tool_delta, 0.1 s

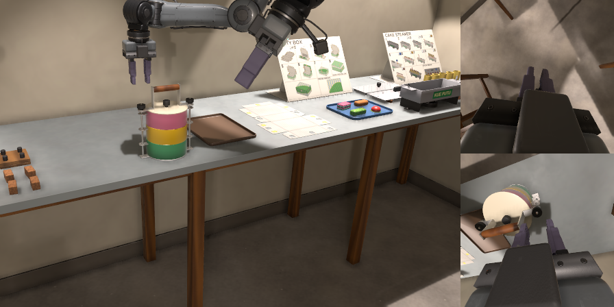R -270 397 1445, 0 100 0, -91 0 -42, 35. L 37 230 864, -52 83 -21, 12 32 94, 14. Base. Camera 1469, 2 41 91, 100 -4 0

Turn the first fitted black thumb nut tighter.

R500501501500500496500 L500500500 B500500500
